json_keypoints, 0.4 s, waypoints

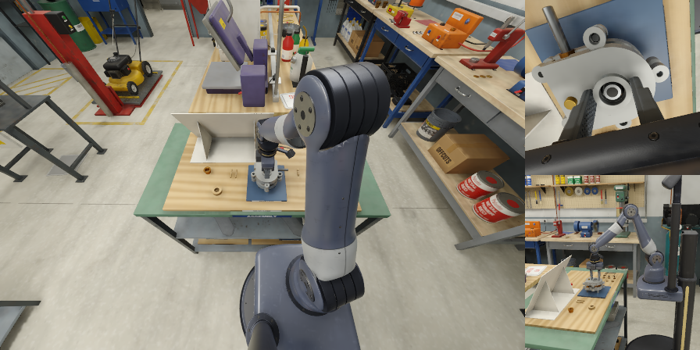R 460 136 121, 1 1 -100, -100 -1 -1, 42. Base. Head 0 54. Camera 14 154 714, 58 0 -81, 0 -100 0
{"arm": {"points": [458.6, 134.9, 241.3, 490.3, 135.9, 121.6, 428.7, 135.5, 121.1]}, "base": [0.0, 0.0, 0.000], "head": [0.002, 0.948]}

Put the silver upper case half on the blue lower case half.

{"arm": {"points": [458.1, 134.7, 221.7, 484.9, 135.7, 101.9, 433.3, 135.3, 101.5]}}
